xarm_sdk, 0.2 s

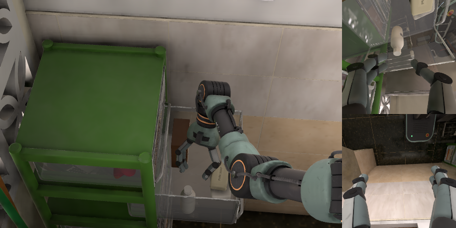R 314 -326 580, 0 0 -100, 0 100 0, 126, tips 0 -75 146, 12 74 147, -12 74 147. L 397 514 173, -49 16 -86, -38 -93 4, 48, tips 0 33 145, 12 -32 147, -12 -32 146. Camera -358 495 1476, 58 6 -81, 9 -100 -1
right.set_servo_cartesian([313.7, -325.9, 580.0, 180.0, -0.1, 180.0])
right.set_gripper_position(850)
right.move_thumb(0.0, -74.9, 145.6)
right.move_index(11.5, 73.6, 146.7)
right.move_middle(-11.5, 73.6, 146.7)
left.set_servo_cartesian([396.6, 513.9, 173.1, 177.1, 31.1, -23.6])
left.set_gripper_position(324)
left.move_thumb(0.0, 33.3, 145.2)
left.move_index(11.5, -31.8, 147.0)
left.move_middle(-11.5, -32.0, 146.4)

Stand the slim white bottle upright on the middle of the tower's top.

right.set_servo_cartesian([313.9, -326.1, 580.0, 180.0, -0.1, 180.0])
left.set_servo_cartesian([395.1, 519.2, 169.7, 179.5, 28.7, -16.3])
left.move_thumb(0.0, 33.0, 145.1)
left.move_index(11.5, -32.2, 147.0)
